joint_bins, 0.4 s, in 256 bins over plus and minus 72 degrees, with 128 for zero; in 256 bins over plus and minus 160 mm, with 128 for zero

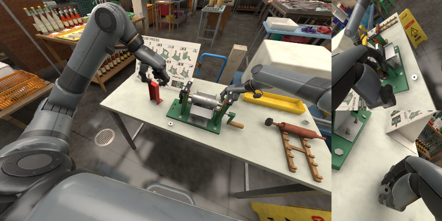R joints 83 54 -94 62 138 -50 -60, 691 -228 817, 0 0 -100, 42 91 0, 17, tips 17 31 123, 25 65 125, 6 63 123, -13 40 61. L joints 42 55 -7 122 104 -98 -19, 469 150 1038, -1 0 -100, -11 99 0, 17, tips 17 -23 108, 26 -70 109, 6 -44 75, -13 -40 67. Torso joints 560. Base. Head 14 50. Camera 125 19 1310, 62 16 -77, 25 -97 0

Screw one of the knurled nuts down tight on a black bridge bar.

129 129 128 130 128 128 129 6 128 128 128 128 128 128 128 128 128 128 128 126 128 128 128 128 128 128 128 44 128 128 128 128 128 128 128 128 128 128 128 128 128 128 128 128 128 128
